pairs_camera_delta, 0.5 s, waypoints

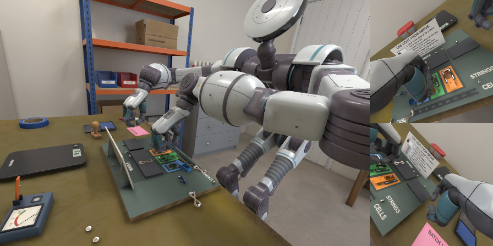R -228 13 815, -9 95 31, -54 21 -81, 3, tips 24 41 133, 27 75 136, 9 54 93. L -69 102 665, 2 92 39, 81 -24 53, 0, tips 24 -47 133, 27 -67 136, 9 -56 78. Base. Camera 357, 9 -95 -31

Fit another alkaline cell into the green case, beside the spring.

R: position x=+1 y=+0 z=+1 rotation rx=+0.2 ry=-0.1 rz=+0.0 grip=-1 thumb thumb_x=+0 thumb_y=+0 thumb_z=+0 index index_x=+0 index_y=+0 index_z=+0 middle middle_x=+0 middle_y=+0 middle_z=+0 | L: position x=+3 y=+10 z=+3 rotation rx=+0.3 ry=-1.0 rz=-2.7 thumb thumb_x=+1 thumb_y=-6 thumb_z=-3 index index_x=+1 index_y=+6 index_z=-4 middle middle_x=+0 middle_y=+1 middle_z=+1 | base forward=+0 left=+0 turn_left=+0.0
